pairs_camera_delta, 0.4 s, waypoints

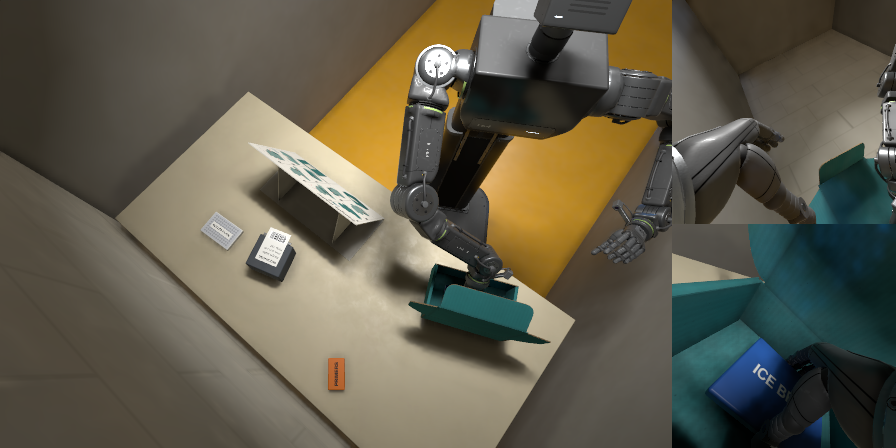R 407 253 1204, 5 37 93, -30 89 -34, 81, tips 13 -12 103, 18 88 105, 4 86 107, -10 86 104, -23 80 90. L 671 71 983, -79 59 20, 28 5 96, 81, tips 12 10 103, 18 -88 105, 3 -89 106, -10 -90 103, -24 -88 86. Base. Camera 1264, -6 -35 -94

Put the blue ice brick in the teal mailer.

R: position x=+1 y=+3 z=+9 rotation rx=-0.2 ry=+0.0 rz=+0.0 thumb thumb_x=+0 thumb_y=-1 thumb_z=-1 index index_x=+0 index_y=+1 index_z=+0 middle middle_x=+0 middle_y=+2 middle_z=-1 ring ring_x=+0 ring_y=+2 ring_z=-1 little little_x=+0 little_y=+1 little_z=+0 | L: position x=+0 y=+0 z=+0 rotation rx=-0.1 ry=+0.0 rz=+0.0 thumb thumb_x=+0 thumb_y=+0 thumb_z=+0 index index_x=+0 index_y=-1 index_z=-1 middle middle_x=+0 middle_y=+1 middle_z=+0 ring ring_x=+0 ring_y=+0 ring_z=+0 little little_x=+0 little_y=+0 little_z=+0 | base forward=+0 left=+0 turn_left=+0.0
